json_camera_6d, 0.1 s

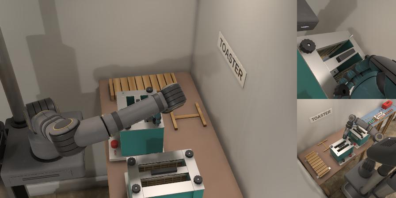R 23 72 1188, 1 75 66, -35 -61 71, 18, tips 12 23 104, 17 53 105, 3 55 105. Base. Camera 1009, 0 -76 -65
{"arm": {"position": [0.023, 0.072, 1.188], "rotation": [-0.936, 0.241, -0.257, -0.352, -0.613, 0.708], "gripper": 0.018, "thumb": [0.012, 0.023, 0.104], "index": [0.017, 0.053, 0.105], "middle": [0.003, 0.055, 0.105]}, "base": [0.000, 0.000, 0.000]}

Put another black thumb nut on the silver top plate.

{"arm": {"position": [0.023, 0.073, 1.189], "rotation": [-0.936, 0.244, -0.254, -0.352, -0.611, 0.709], "gripper": 0.003, "thumb": [0.013, 0.038, 0.100], "index": [0.017, 0.044, 0.102], "middle": [0.003, 0.048, 0.103]}, "base": [0.000, 0.000, 0.000]}
